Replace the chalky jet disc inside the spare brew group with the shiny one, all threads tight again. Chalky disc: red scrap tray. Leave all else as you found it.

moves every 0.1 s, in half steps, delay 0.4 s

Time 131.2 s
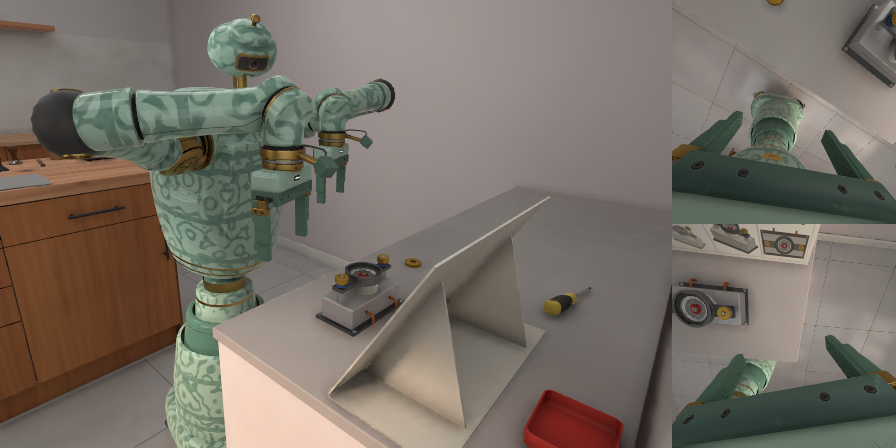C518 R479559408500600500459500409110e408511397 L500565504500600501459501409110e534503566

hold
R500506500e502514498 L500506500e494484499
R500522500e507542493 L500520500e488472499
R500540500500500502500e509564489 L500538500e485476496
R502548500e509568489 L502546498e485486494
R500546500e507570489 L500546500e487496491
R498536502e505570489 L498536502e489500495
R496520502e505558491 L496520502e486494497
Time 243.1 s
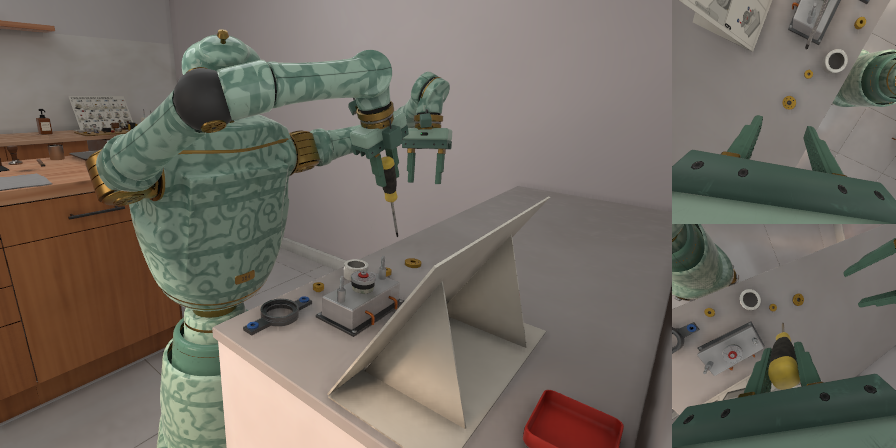C518 R527542458523594525580467550029e449503415 L557554499499599487414505551058e547528574

R488522483493516509500
R495520494 L500500500
R498510498498500500500
hold
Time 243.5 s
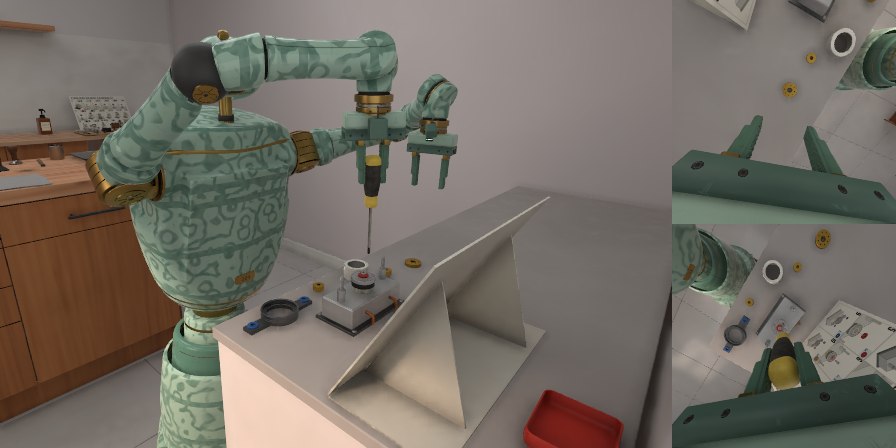C518 R517540443503600502600497509029e446493423 L559556500500600499414500552058e548525567

hold
hold
hold
R498500498500524500500
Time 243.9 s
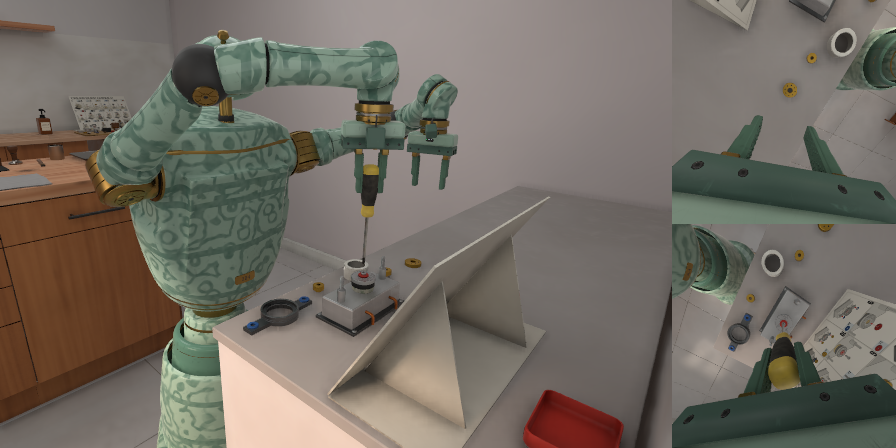C518 R516544441500600500600500505029e447494423 L559556500500600499414500552058e548525567

R498504496500548500500
R499506494500568500500
R499508494500580500500
R499510494500586500500
R497510494500582500500
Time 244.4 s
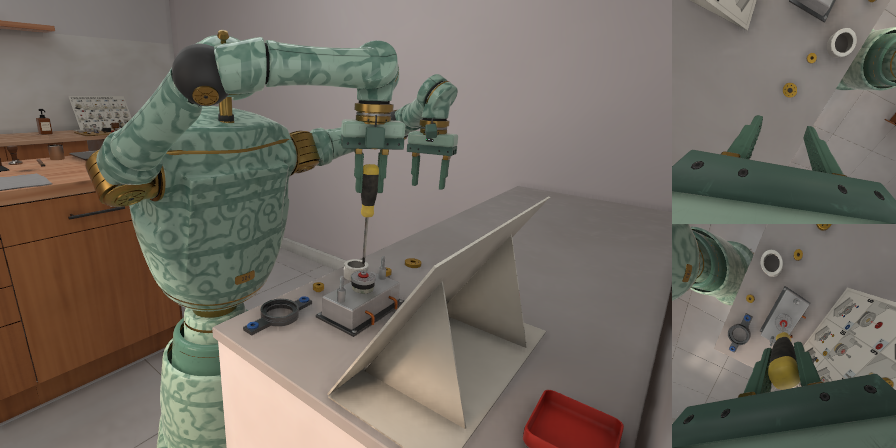C518 R516544441500600500600500499029e447494423 L559556500500600499414500552058e548525567

R497506494500564500500
R498504496500546500500
R498506498500524500500
R498508500
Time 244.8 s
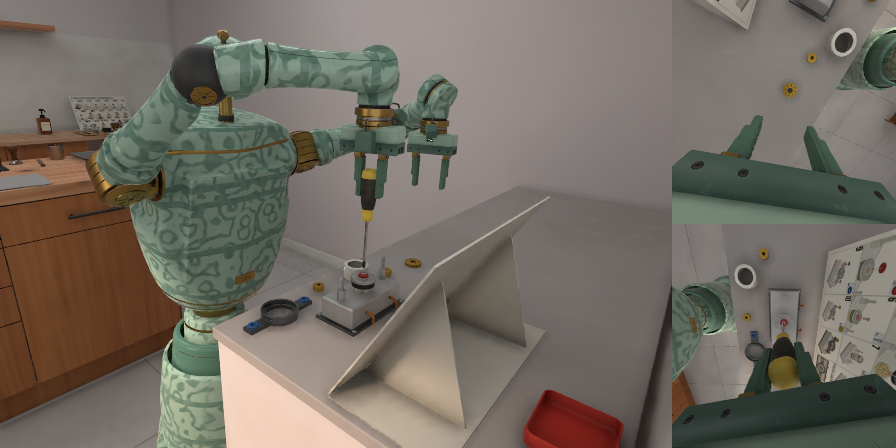C518 R517546440500600500584500446029e446494422 L559556500500600499414500552058e548525567

R498510500
R498510500500500500500
hold
L500500500502500500500
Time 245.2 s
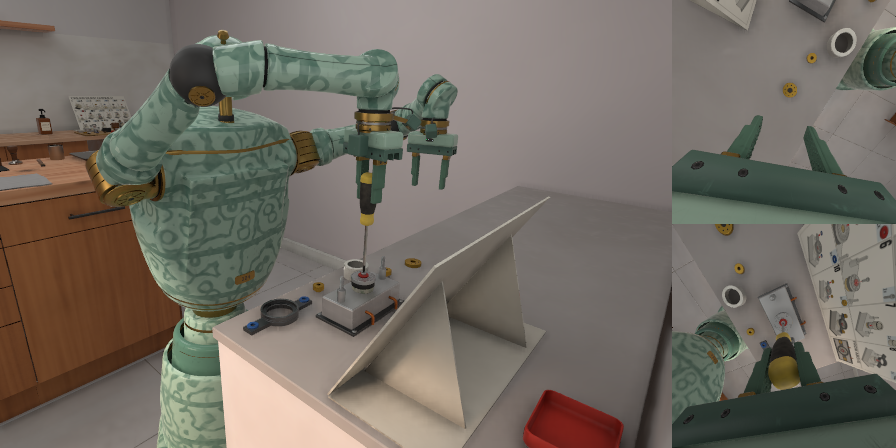C518 R516548439500600500560500420029e446494422 L559556500500600499414500552058e548525567

hold
hold
R500508502500452500500
R502506502500404500500
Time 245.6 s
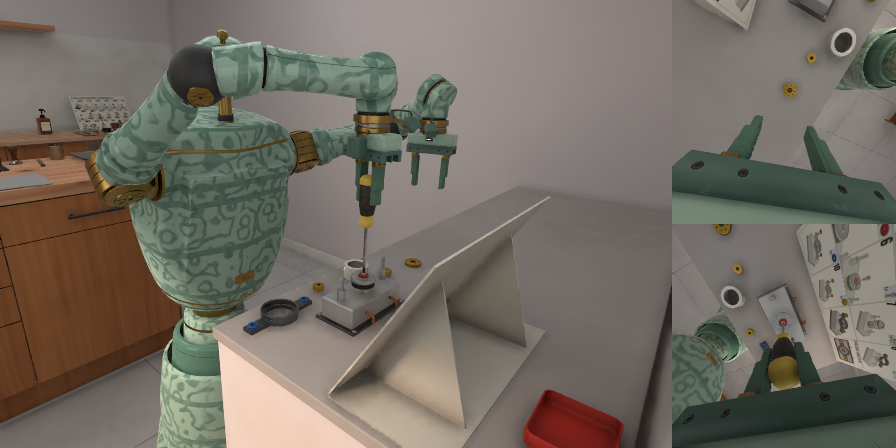C518 R516548439500600500559500420029e446494421 L559556500500600499414500552058e548525567

R502506502500382500500
R500506504502382500500
R498506504502382500500
R498506502502382500500
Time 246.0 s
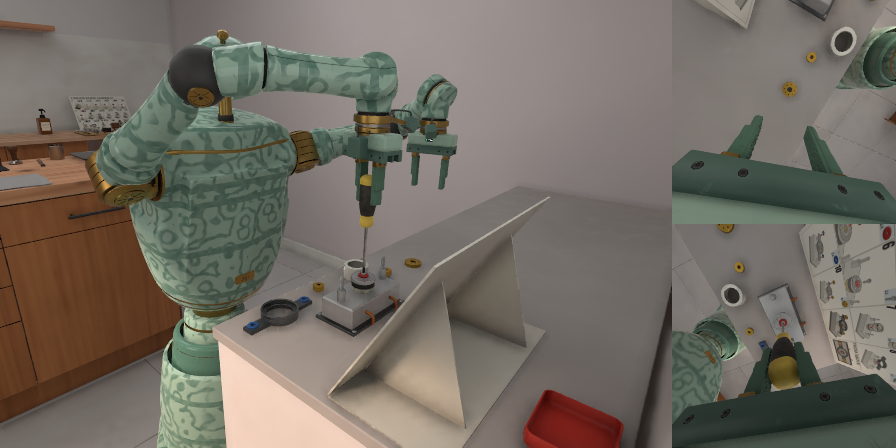C518 R516548439500600500569500427029e446494421 L559556500500600500414500552058e548524567

R498506502502382500500
R498506502502382500500
R496506502500380500500
R496506502500380500500
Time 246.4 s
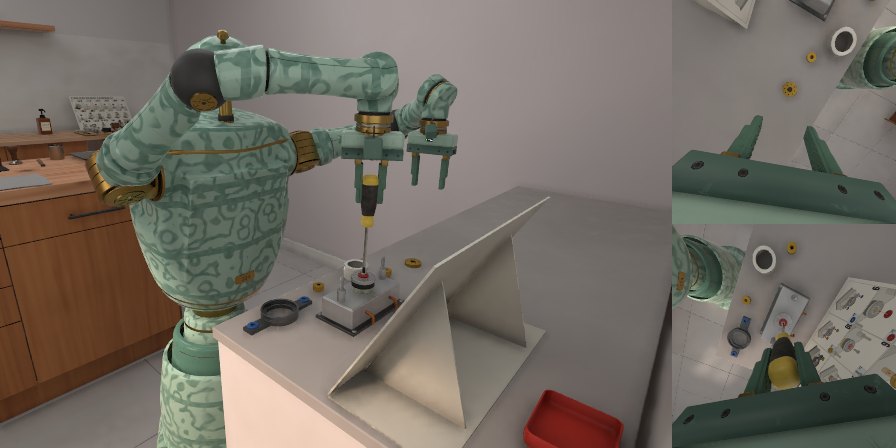C518 R516548440500600500600500504029e447496420 L559556500500600500414500552058e548524567

R496506502500382500500
R496506500500382500500
R496506498502380502500
R498506498502382502500
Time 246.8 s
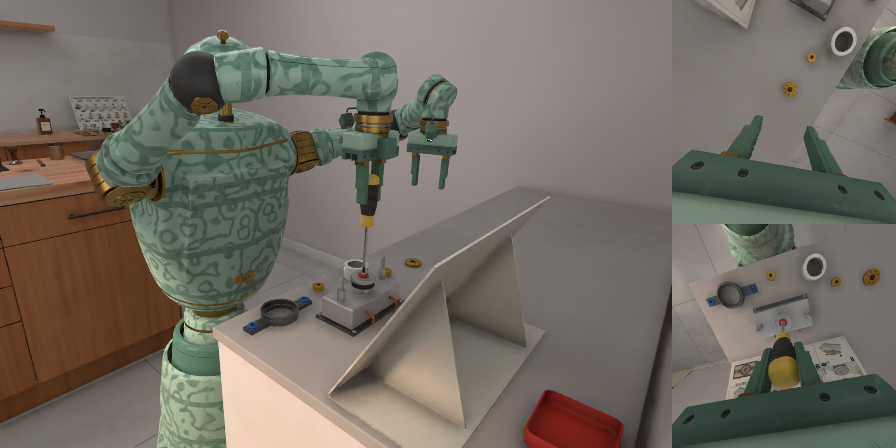C518 R516548440500600500562500578029e447497419 L559556500500600500414500552058e548524567

R498506498500382500500
R496506498500380500500
R498506498500380500500
R500506498500380502500
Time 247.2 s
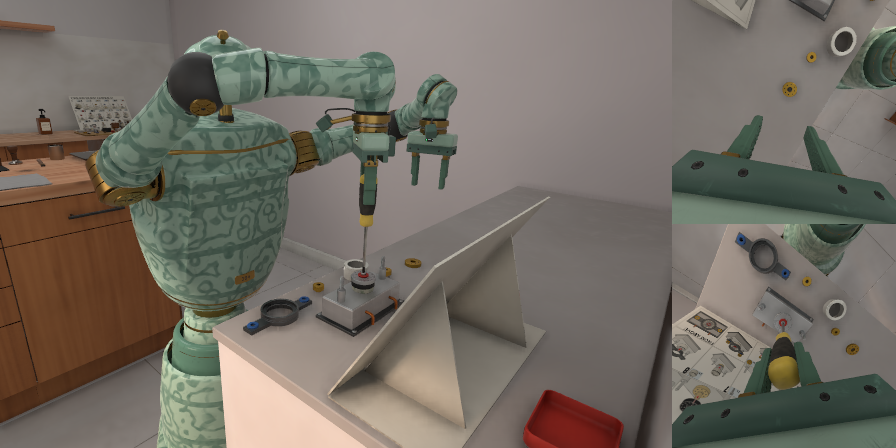C518 R516548440501600500481500598029e447497418 L559556500500600500414500552058e548524567

R500506498500382502500
R500506496500384500500
R500506496502382500500
R500506498500382500500
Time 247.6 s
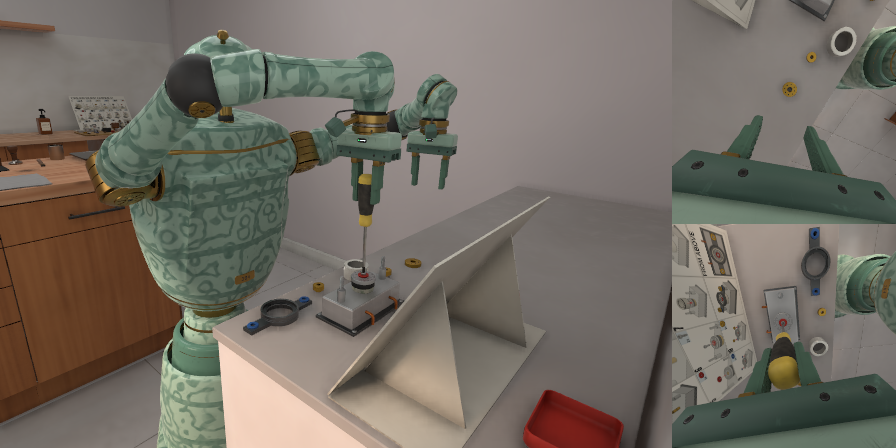C518 R515548440501600500413501550029e446498417 L559556500500600500414500552058e548524567

R502506500500382500500
R502506498500388500500
R502506498500428500500
R500506500
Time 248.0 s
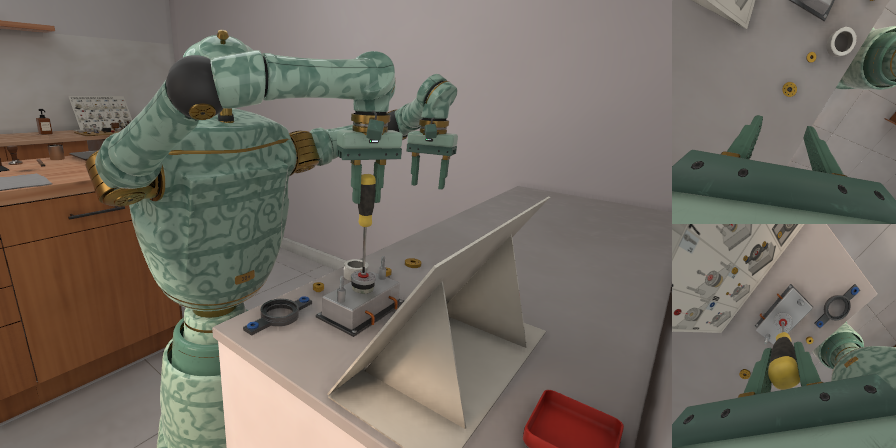C518 R515548439500600500406500467029e447499416 L559556500500600500414500552058e548524567

hold
hold
R500496500
R500486500500506500500
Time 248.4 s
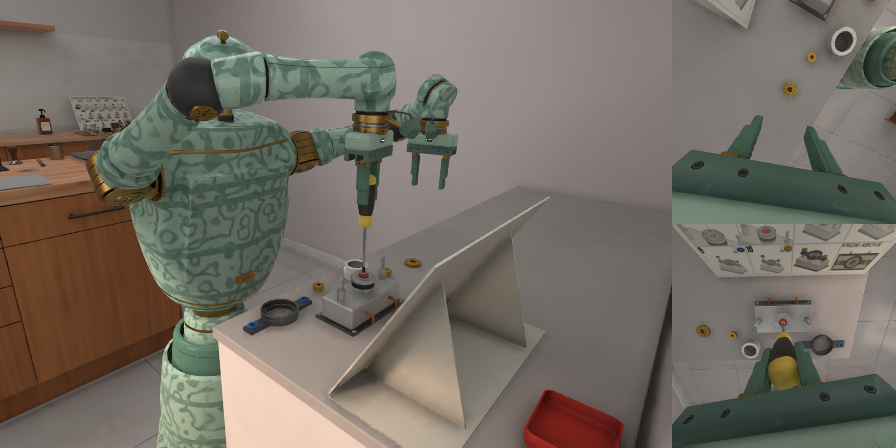C518 R515548439500600500451500413029e447499416 L559556500500600500414500552058e548524567

R498484500500546500500
R496492502500592500500
R496498502500614500500
R498500502500618500500
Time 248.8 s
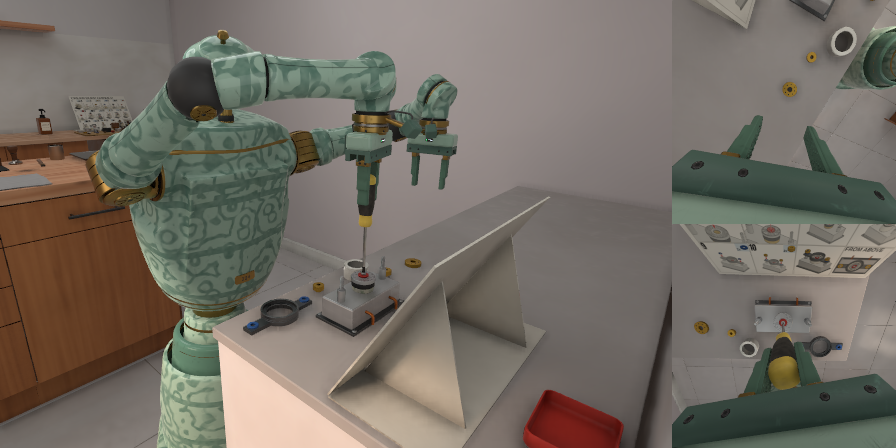C518 R515548439500600500453500412029e447499417 L559556500500600500414500552058e548524567

R498500502500616500500
R498498504498616500500
R498498504498616500500
R498498504500618500500e499492506
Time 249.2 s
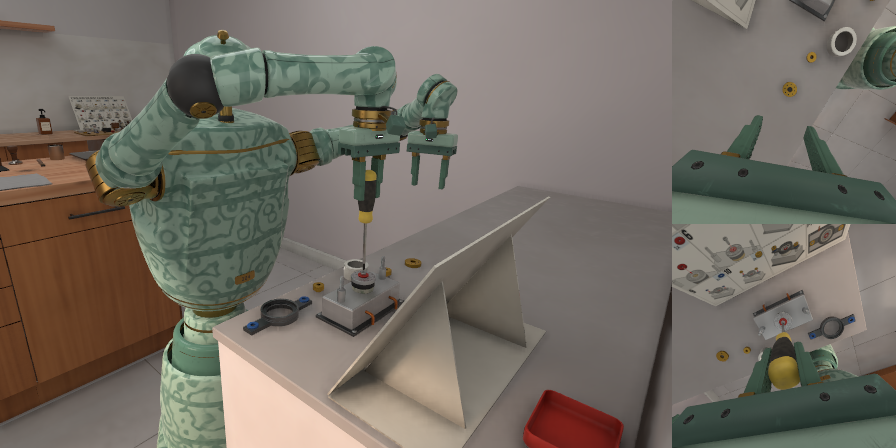C518 R515546439500600500413500450029e446498417 L559556500500600500414500552058e548524567

R498500502500618500500
R500498502500618500500
R500498502500620500500
R502498502498616500500
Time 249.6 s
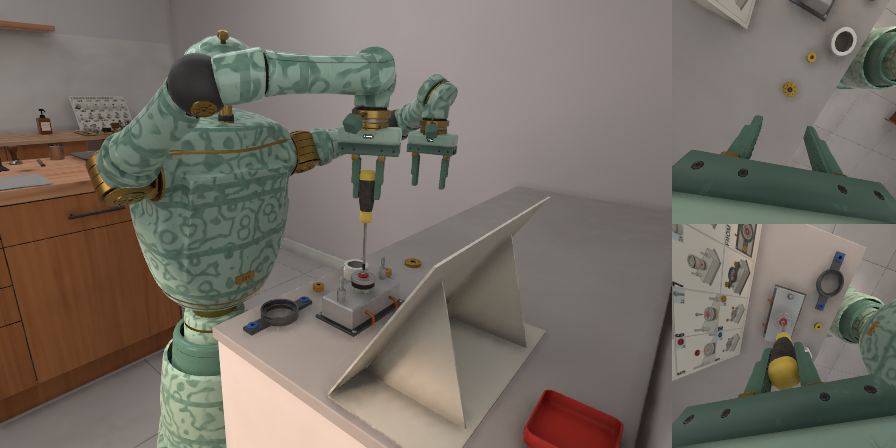C518 R515546440500600500406500533029e447498418 L559556500500600500414500552058e548524567

R502500502498618500500
R502500502498618500500
R500498500500618500500
R500498500500618500500
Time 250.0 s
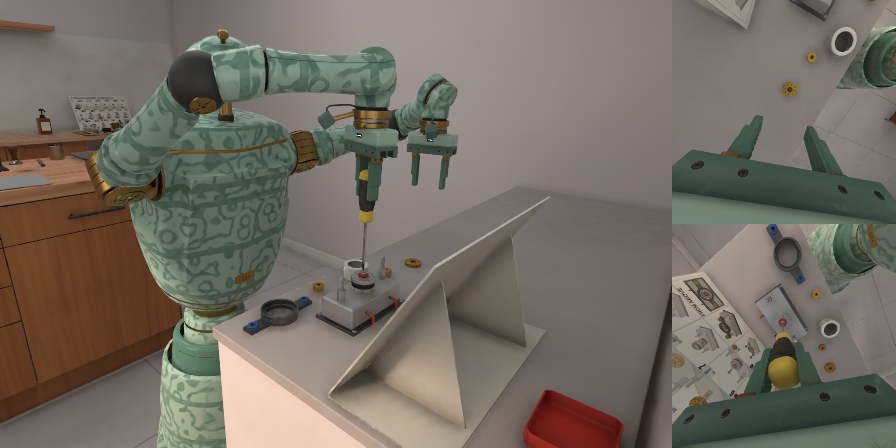C518 R515546440500600501464499593029e446496419 L559556500500600500414500552058e548524567

R500498500498618500500
R502500500498618500500e497492510
R502498498498616500500
R500498498500616500500
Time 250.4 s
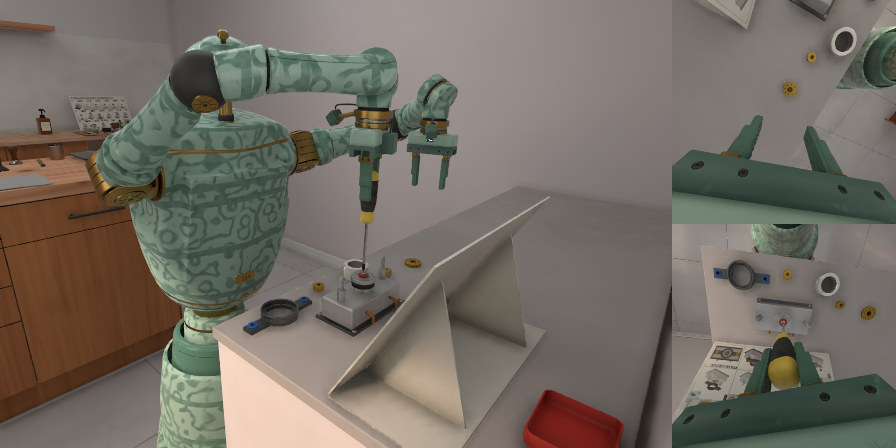C518 R516546440500600500548500588029e447496420 L559556500500600500414500552058e548524567

R498498498500618500500
R498500496500610500500
R498506498500570500500
R498510500500526500500
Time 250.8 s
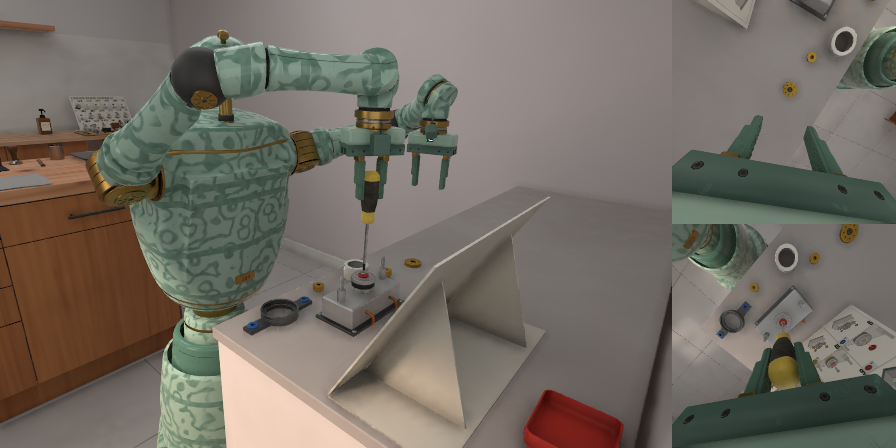C518 R517547440500600500598500519029e447495422 L559556500500600500414500552058e548524567

R498510500
R500508502500492500500
R500506502500452500500
R500506502500408500500
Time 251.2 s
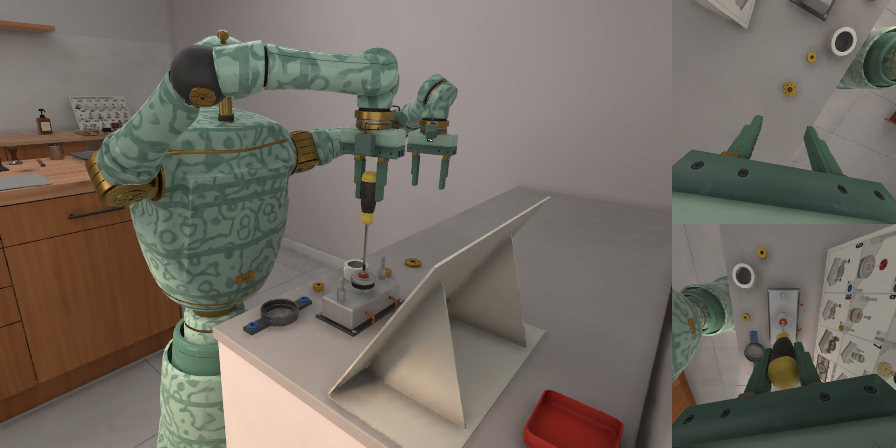C518 R516547439500600500586500449029e446494422 L559556500500600500414500552058e548524567

R500506502502384500500
R498506502502380500500
R498506504502380500500
R498506504502380500500
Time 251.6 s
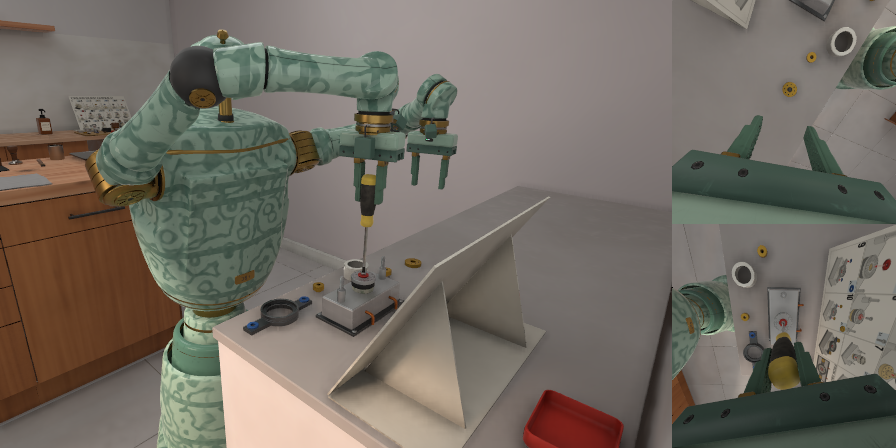C518 R516548439500600500591500459029e447495421 L559556500500600500414500552058e548524567

R498506502502380500500
R496506502502380500500
R496506502502380500500
R496506502502380500500
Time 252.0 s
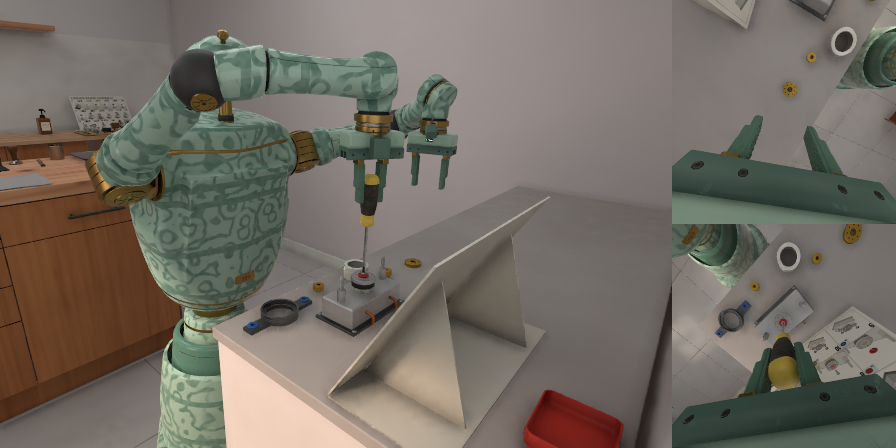C518 R516548440500600500591500542029e447496420 L559556500500600500414500552058e548524567

R496506500502380500500
R496506500502378500500
R498506498502382502500
R498506498502380502500
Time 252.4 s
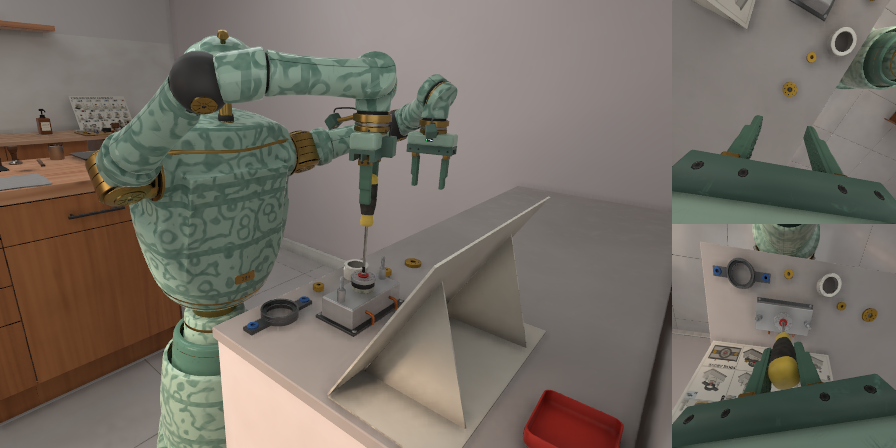C518 R516548440500600500527500596029e447497419 L559556500500600500414500552058e548524567

R498506498500380502500
R498506498500378500500
R498506498502380500500
R500506498502380502500
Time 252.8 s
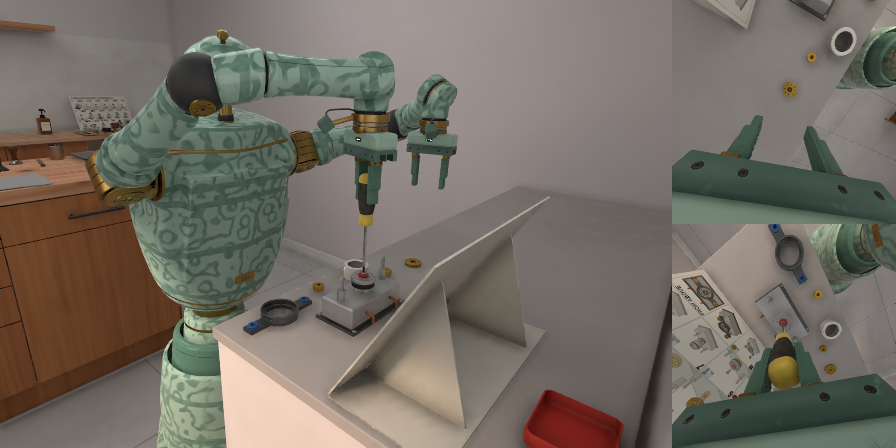C518 R515548440500600500444500583029e447497418 L559556500500600500414500552058e548524567

R500506498500380502500
R500506500500380500500
R500506498500380500500
R502506498500386500500
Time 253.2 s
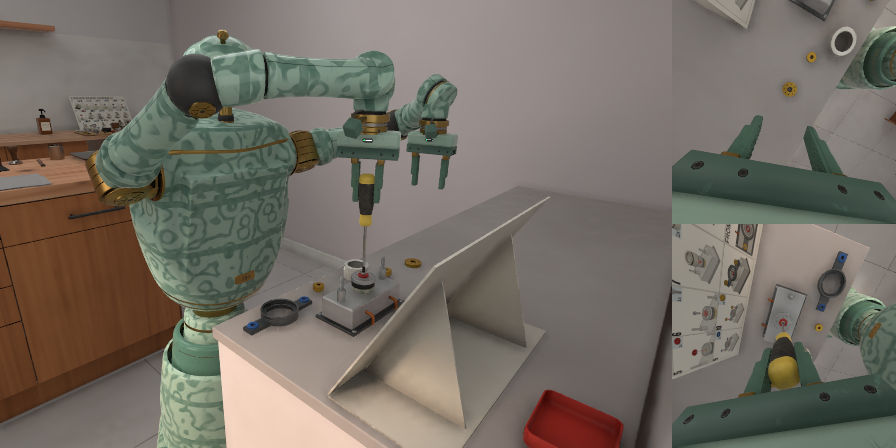C518 R515548439501600500401501510029e446498417 L559556500500600500414500552058e548524567

R502506498500428502500
R500506500500474502500
R498506500500494500500
hold
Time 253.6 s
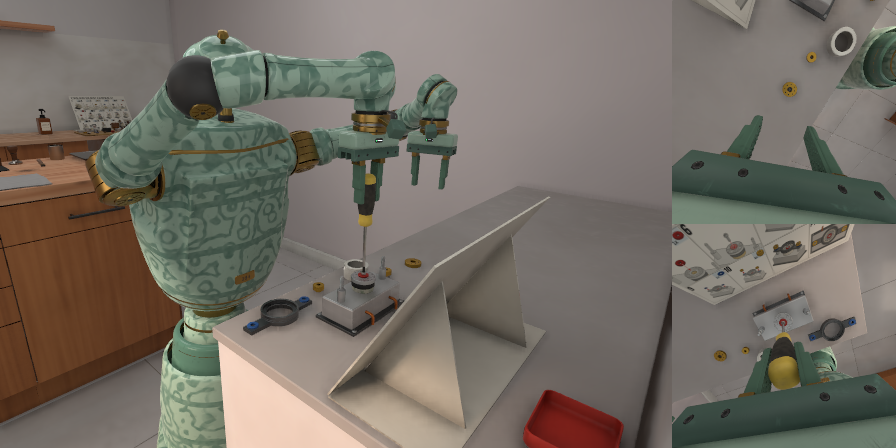C518 R515548439501600500428500431029e447499417 L559556500500600500414500552058e548524567

hold
R500494500
R500486502500506502500
R498486502500546500500
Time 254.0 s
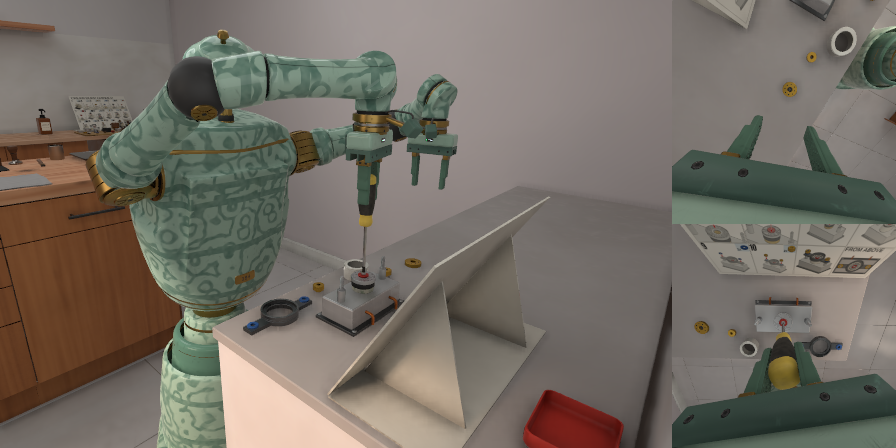C518 R515548439500600500453500412029e447499416 L559556500500600500414500552058e548524567

R496494502498590500500
R496498500498612500500
R498498502500616500500
R498498502500616500500
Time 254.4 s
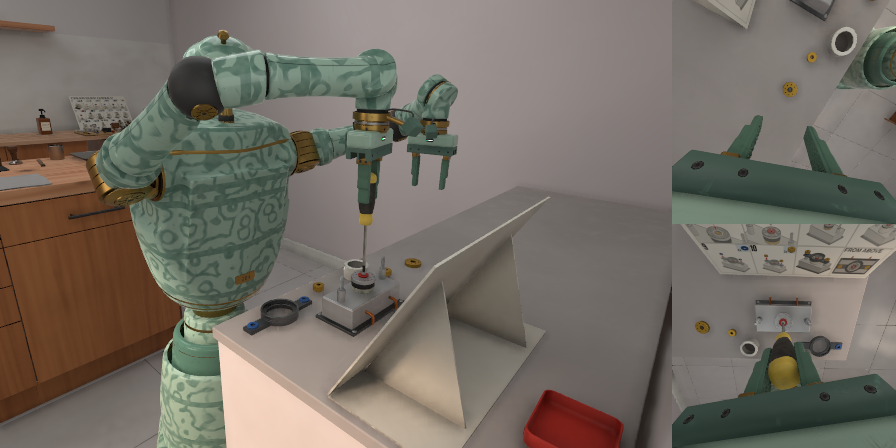C518 R516547439500600500452500412029e447498417 L560556500500600500414500552058e548524567

R496498504500614500500
R498500504498616500500e495492507
R498500504498616500500
R500498504500614498500
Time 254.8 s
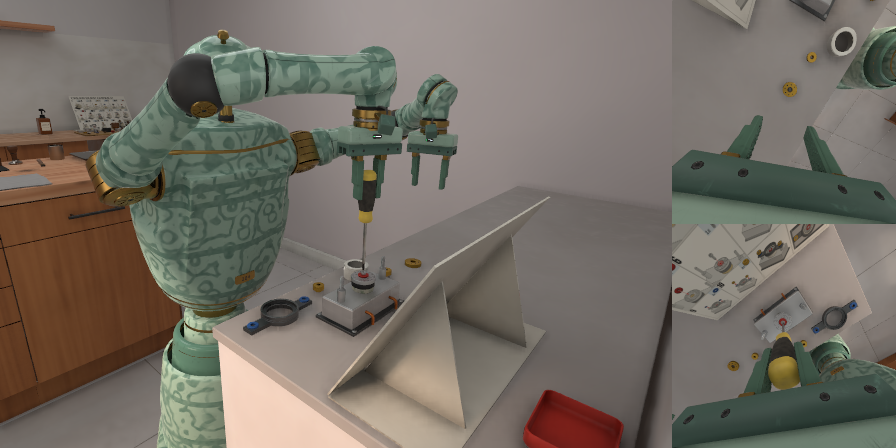C518 R515546439500600500405500469029e447498418 L559556500500600500414500552058e548524567

R500498502500614498500
R500498500500616500500
R502498502500618500500
R502498502498616500500
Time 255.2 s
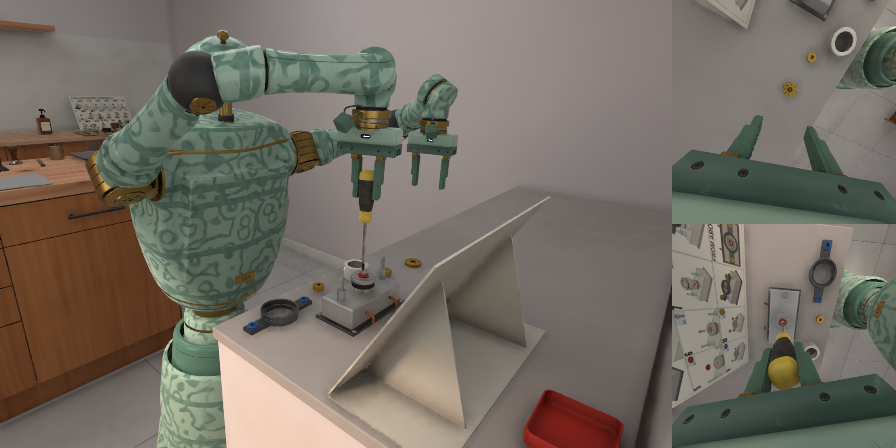C518 R515546440500600500414500551029e446496419 L559556500500600500414500552058e548524567

R500500502498616500500
R500500502500616500500
R502498500500614500500
R502498498500616500500
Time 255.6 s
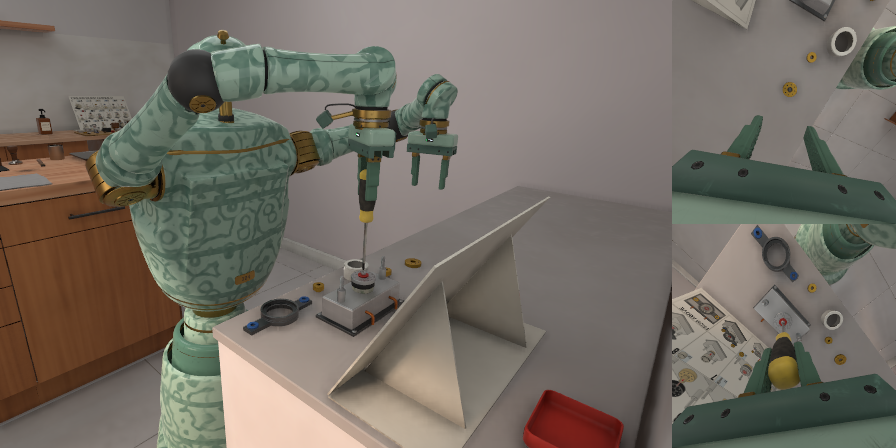C518 R516546440500600500482500598029e446496419 L559556500500600500414500552058e548524567

R500498500498616500500
R500498498498618500500
R500498498500616500500e499492508
R500500498500616500500
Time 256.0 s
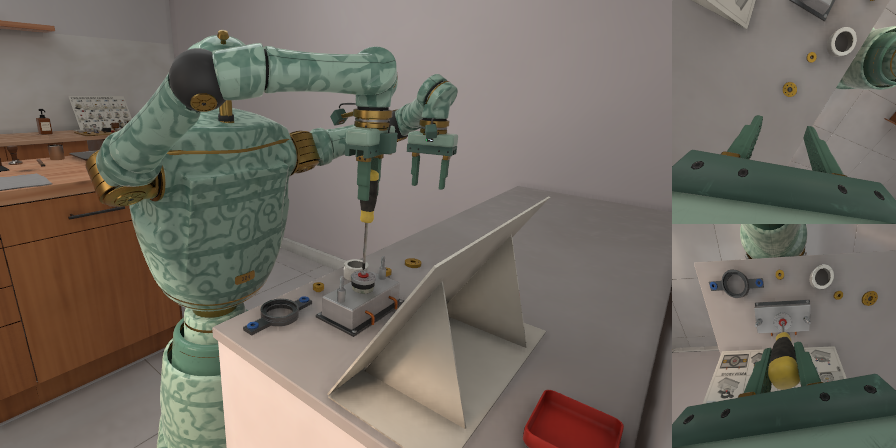C518 R516546440500600500562500578029e447496420 L559556500500600500414500552058e548524567

R498500498500608500500
R498506498500570500500
R498510500
R498510500500504500500
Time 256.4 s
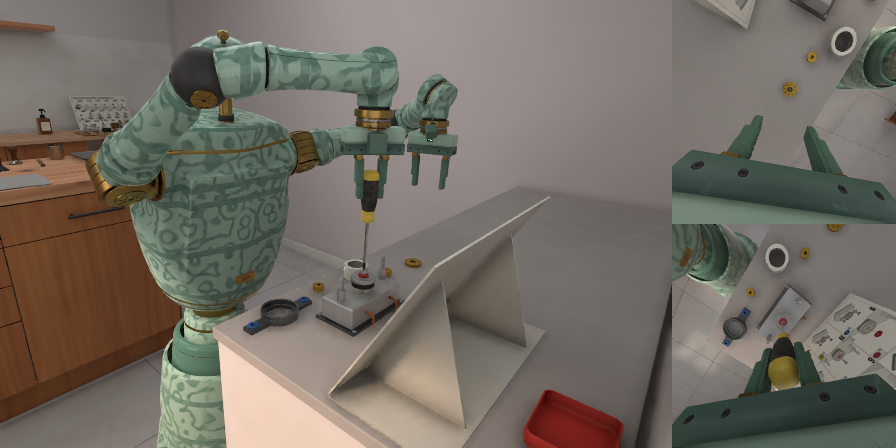C518 R516546440500600500600500504029e447495421 L559556500500600500414500552058e548524567

R500508500500492500500
R500506502500452500500
R500506504500408500500
R500506504502386500500
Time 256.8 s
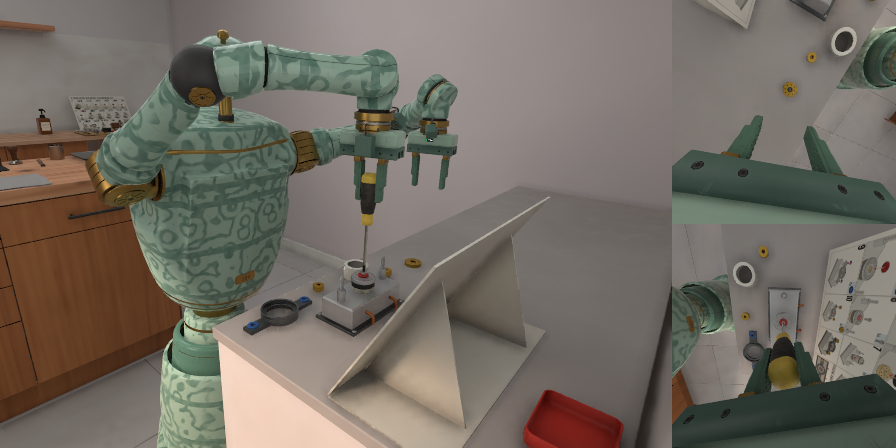C518 R516548439500600500589500454029e446494422 L559556500500600500414500552058e548524567

R498506502502384500500
R498506502502382500500
R498506502502380500500
R498506502502380500500
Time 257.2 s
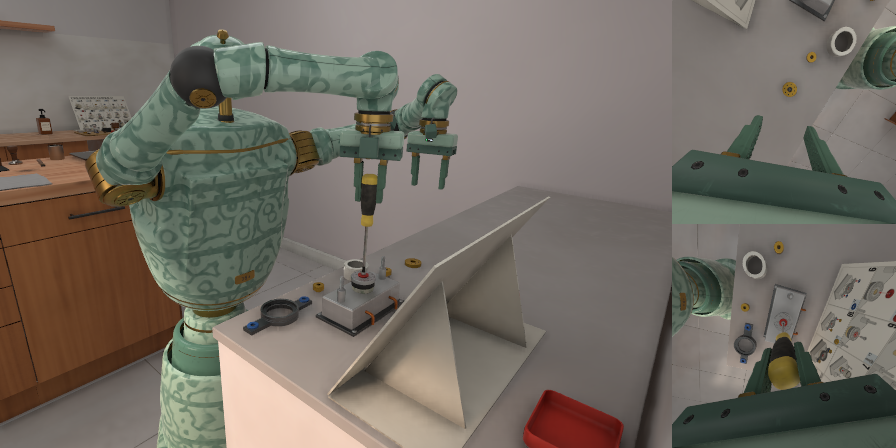C518 R516548440500600499599500485029e447495421 L559556500500600500414500552058e548524567

R496506502502384500500
R496506502502382500500
R496506502502382500500
R498506500502382502500
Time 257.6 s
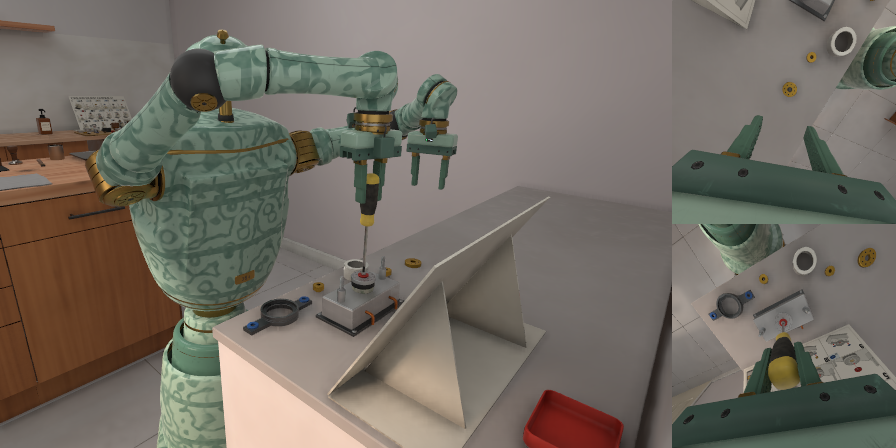C518 R516548440500600499576500565029e447496420 L559556500500600500414500552058e548524567

R498506500502382502500
R496506500502380500500
R496506498502382500500
R498506498502382502500
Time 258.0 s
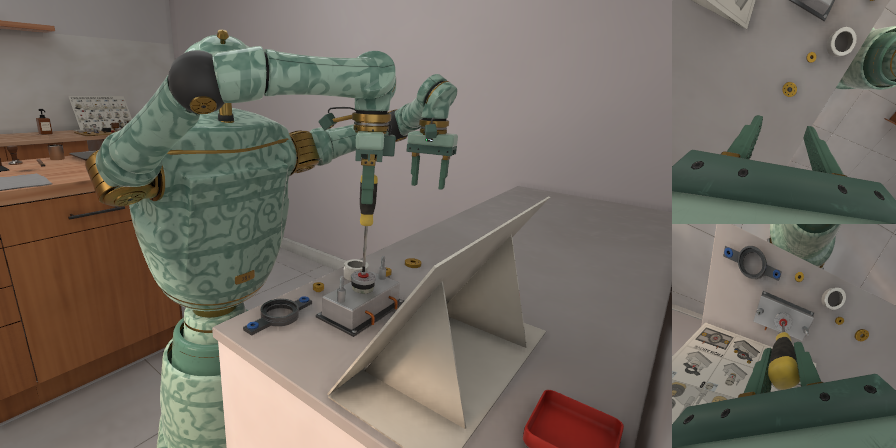C518 R516548440501600499502501600029e447497419 L559556500500600500414500552058e548524567

R500506498502382502500
R498506498502382502500
R498506498502382500500
R500506498500382500500
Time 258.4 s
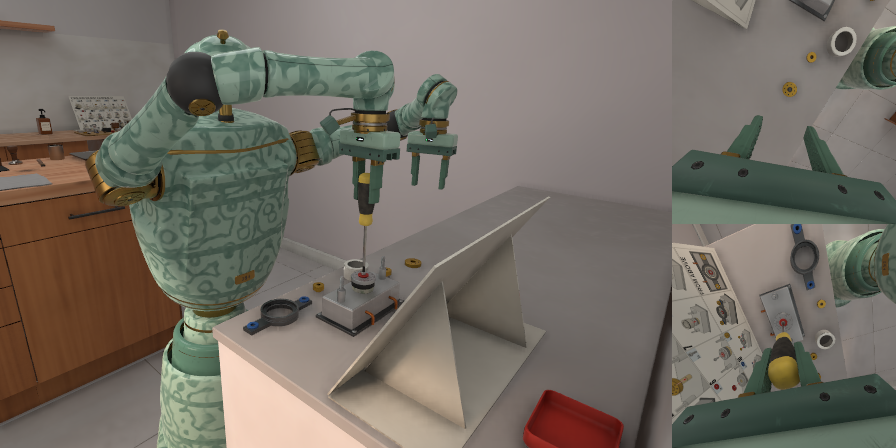C518 R515548440501600499426501567029e446497418 L559556500500600500414500552058e548524567

R500506500500382502500
R502506500500380502500
R500506500500390500500
R500506500502430500500
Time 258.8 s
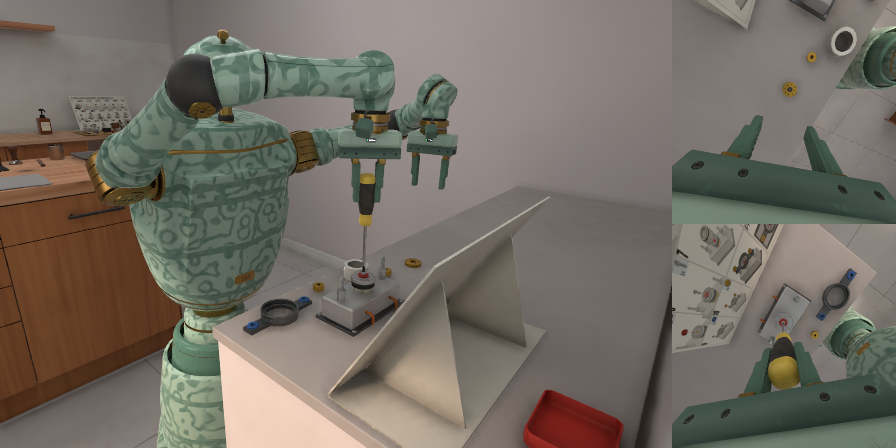C518 R515548439501600500401501487029e446498417 L559556500500600500414500552058e548524567

R500506500500472502500
hold
R500506500500498500500
hold
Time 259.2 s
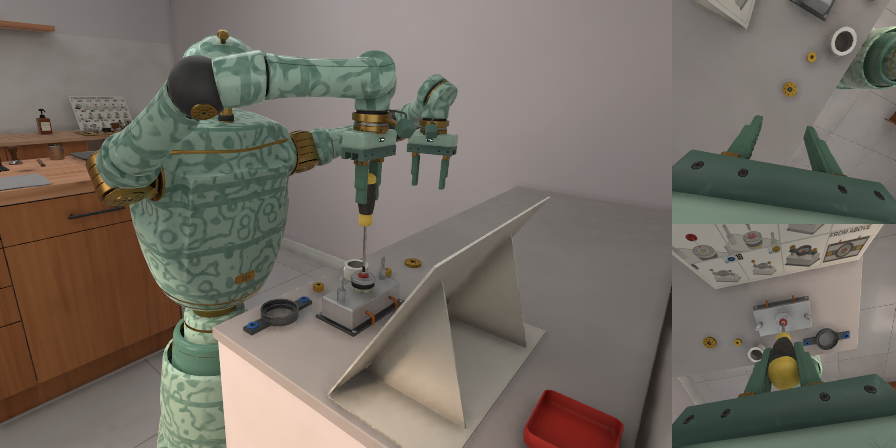C518 R515548439501600500443500418029e447498417 L559556500500600500414500552058e548524567

hold
R500494500
R500486500500506500500
R498486500500546500500
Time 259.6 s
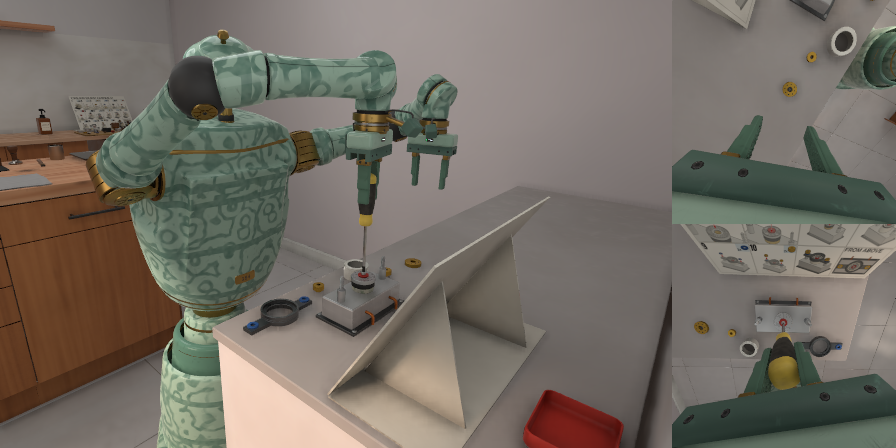C518 R516548439500600500453500412029e447499417 L559556500500600500414500552058e548524567

R494494503500590500500
R496498502500612500500
R498498502500616500500
R498498504500616500500
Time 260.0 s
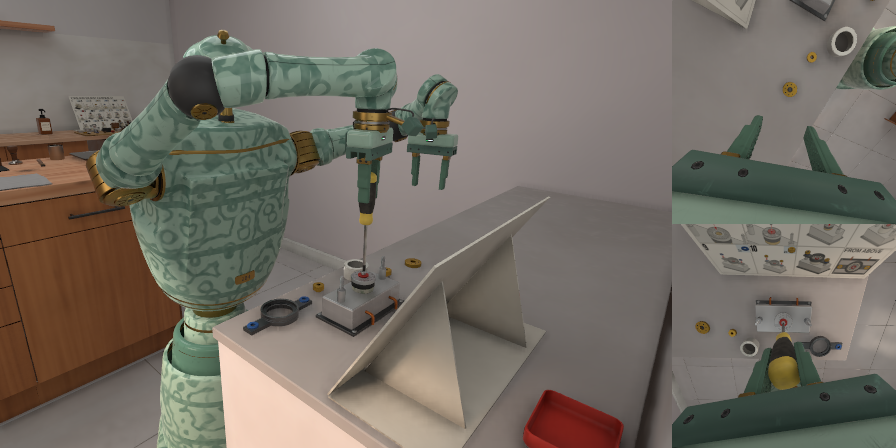C518 R516547439500600500452500412029e447498417 L560556500500600500414500552058e548524567

R496498504500616500500
R498498504500616500500e499492508
R498500502500618500500
R500500502498618500500
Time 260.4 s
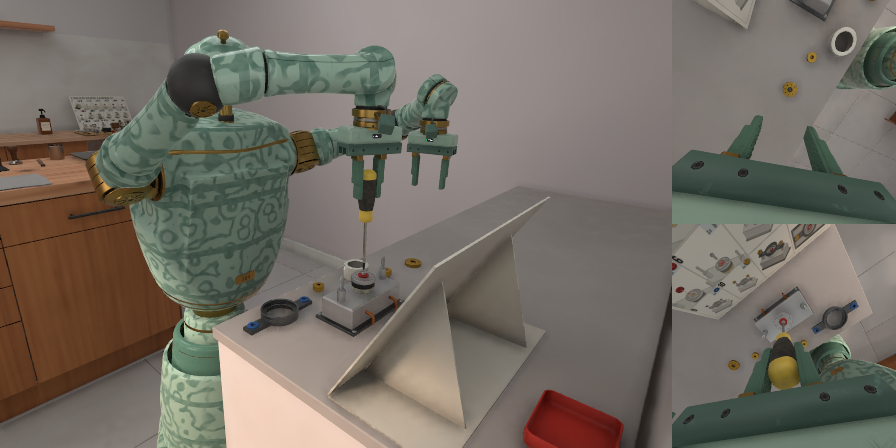C518 R515546439500600500405500468029e446498417 L559556500500600500414500552058e548524567

R500498502498618500500
R500498502500616500500
R500498502500614500500
R502498502500616500500
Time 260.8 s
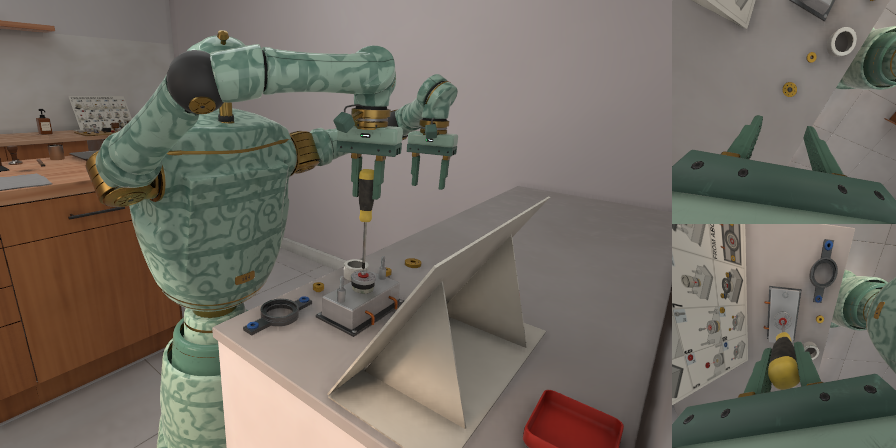C518 R515546440500600500414500550029e446496418 L559556500500600500414500552058e548525567

R502498502498616500500
R502500502498616500500
R500500500498618500500
R500498498500616500500
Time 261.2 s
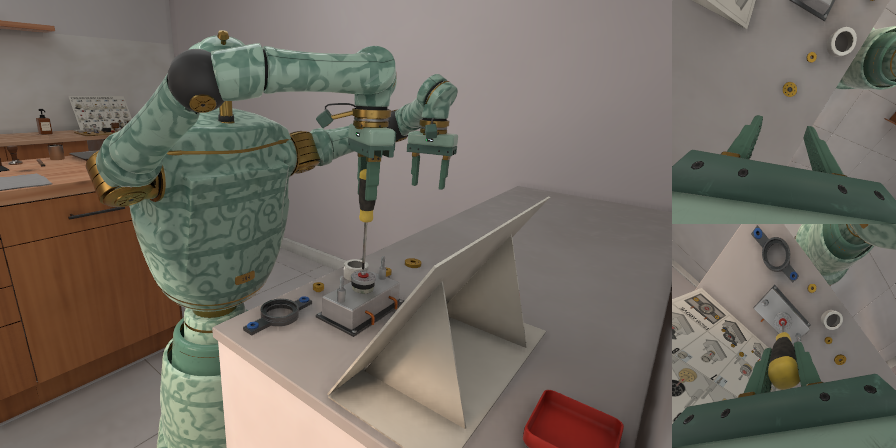C518 R515546440500600500482500598029e446496419 L559556500500600500414500552058e548525567

R502498498500614500500
R502498498500614500500
R500500500498616500500e497490510
R498500498498618500500
